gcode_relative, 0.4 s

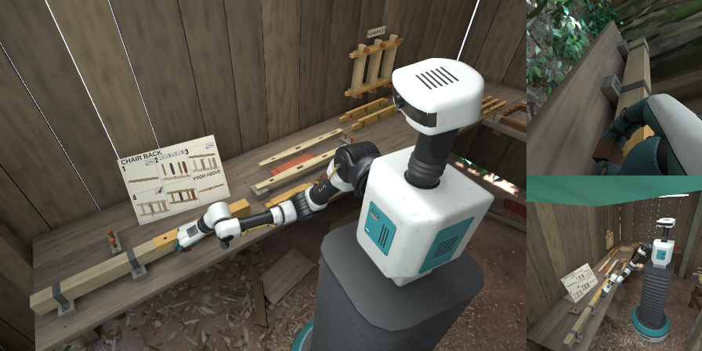R 516 -454 67, 22 -39 -89, 97 17 16, 19, tips 17 30 124, 23 64 125, 7 64 126, -10 43 56, -22 42 51. Base. Camera 455 330 1019, -24 -72 -65, -93 37 -6

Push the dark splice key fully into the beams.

G91 G1 X3.5 Y-21.2 Z-0.5 A0.0 B0.0 C0.0 S4.3
